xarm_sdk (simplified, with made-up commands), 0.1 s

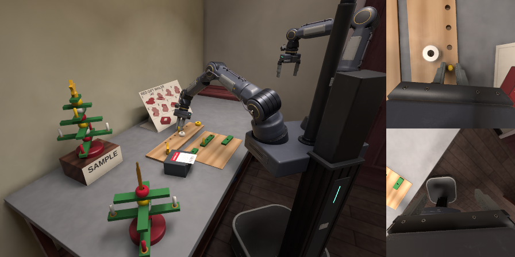R 407 -180 376, 0 0 -100, 0 -100 0, 110. L 538 481 44, -26 33 -91, 79 62 0, 22. Base. Camera -653 719 656, 86 -24 -45, -28 -96 -1
right.set_servo_cartesian([407.3, -180.2, 376.3, 180.0, 0.1, 0.0])
right.set_gripper_position(850)
left.set_servo_cartesian([538.0, 480.6, 44.3, -179.7, -25.1, 127.9])
left.set_gripper_position(171)
base.move(0.0, 0.0, 0.0)

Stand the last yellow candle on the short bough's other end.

right.set_servo_cartesian([407.5, -180.2, 376.2, 180.0, 0.1, 0.0])
left.set_servo_cartesian([537.9, 480.6, 44.3, -179.8, -25.1, 128.0])
left.set_gripper_position(0)
base.move(0.1, -0.1, 0.0)
